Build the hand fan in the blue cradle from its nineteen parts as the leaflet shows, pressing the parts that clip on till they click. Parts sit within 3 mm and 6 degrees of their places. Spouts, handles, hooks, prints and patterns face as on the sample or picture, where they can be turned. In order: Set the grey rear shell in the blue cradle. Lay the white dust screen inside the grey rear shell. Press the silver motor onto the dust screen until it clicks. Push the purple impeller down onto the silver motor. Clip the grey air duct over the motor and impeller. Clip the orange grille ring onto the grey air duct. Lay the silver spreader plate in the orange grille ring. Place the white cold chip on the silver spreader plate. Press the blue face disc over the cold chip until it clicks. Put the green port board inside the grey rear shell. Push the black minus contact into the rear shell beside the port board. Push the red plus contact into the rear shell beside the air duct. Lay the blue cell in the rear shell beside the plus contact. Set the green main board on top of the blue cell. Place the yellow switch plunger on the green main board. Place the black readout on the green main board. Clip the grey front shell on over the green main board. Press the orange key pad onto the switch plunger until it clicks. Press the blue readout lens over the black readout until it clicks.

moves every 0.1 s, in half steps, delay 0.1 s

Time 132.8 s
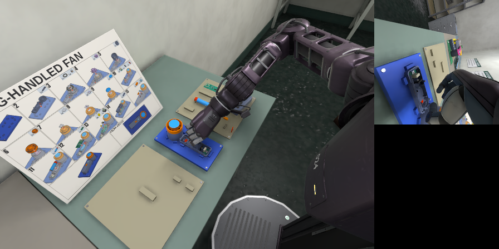C552 R501626340444579526457500410012t514522591i515557591m505537562r492534556l482533550e580580396

R495500506514490529500
R500502503509492523500
R500500500506496515500
hold
hold
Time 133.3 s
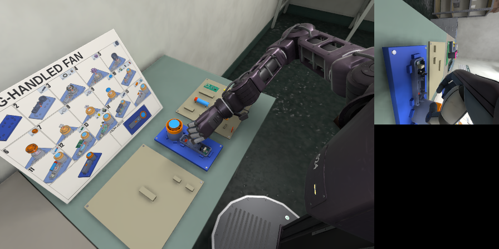C552 R500626341430566528462500407012t514522591i515557591m505537562r492534556l482533550e585583395

hold
B497497500
B488490500
B476479500
B465468500
B460462500
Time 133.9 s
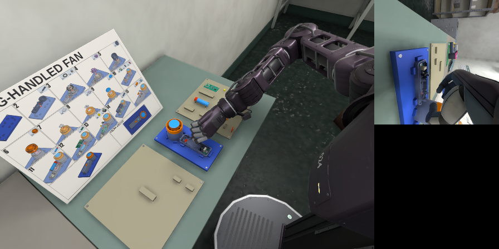C552 R507626343430566528462500408012t514522591i515557591m505537562r492534556l482533550e596583398

B457461501
B461465501
B468471501
B480481500
hold
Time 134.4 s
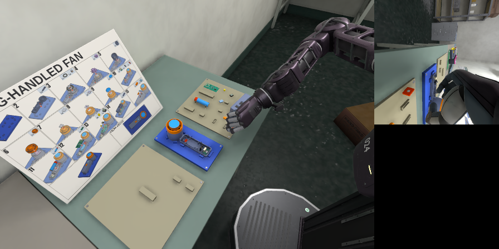C552 R533625351430565528462499407012t514522591i515557591m505537562r492534556l482533550e618583406

hold
hold
hold
hold
hold
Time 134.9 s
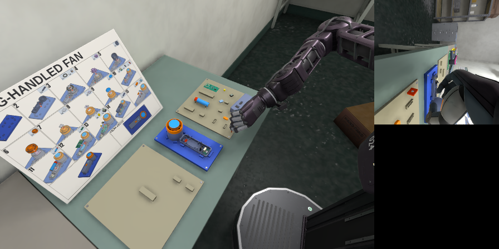C552 R533626351430566528462500407012t514522591i515557591m505537562r492534556l482533550e618583406

hold
hold
R499518498
R500534500
R502548499500502500500
